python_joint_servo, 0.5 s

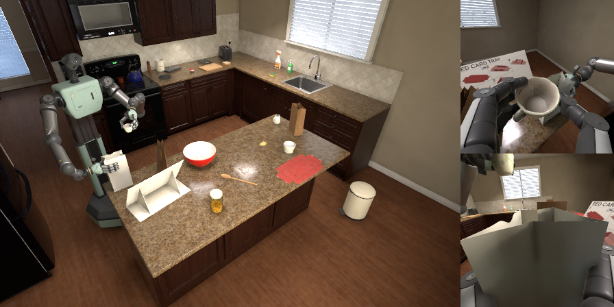R joints 59 30 -54 29 -71 61 93, 690 -179 1139, 26 97 -1, 97 -26 0, 94, tips 0 -57 145, 23 55 147, 0 55 147, -23 55 147. L joints 42 17 -12 108 -75 -32 159, 651 21 1327, 60 -71 -37, -76 -64 0, 55, tips 0 37 145, 23 -23 145, 0 -36 147, -23 -29 146. Torso joints 924. Base. Camera 2263 -851 2303, -50 64 -59, 79 61 0
right.servo_j([1.034, 0.525, -0.942, 0.509, -1.240, 1.064, 1.615])
right.gripper.move(0.094)
right.move_thumb(0.000, -0.057, 0.145)
right.move_index(0.023, 0.055, 0.147)
right.move_middle(0.000, 0.055, 0.147)
right.move_ring(-0.023, 0.055, 0.147)
left.servo_j([0.741, 0.302, -0.207, 1.887, -1.309, -0.555, 2.771])
left.gripper.move(0.055)
left.move_thumb(0.000, 0.037, 0.145)
left.move_index(0.023, -0.023, 0.145)
left.move_middle(0.000, -0.036, 0.147)
left.move_ring(-0.023, -0.029, 0.146)
torso.move(0.924)
base.move(0.000, 0.000, 0.000)

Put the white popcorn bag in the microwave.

right.servo_j([1.033, 0.527, -0.941, 0.510, -1.242, 1.064, 1.614])
left.servo_j([0.744, 0.302, -0.204, 1.883, -1.310, -0.553, 2.768])
left.gripper.move(0.041)
left.move_thumb(0.000, 0.027, 0.143)
left.move_middle(0.000, -0.024, 0.145)
left.move_ring(-0.023, -0.023, 0.145)
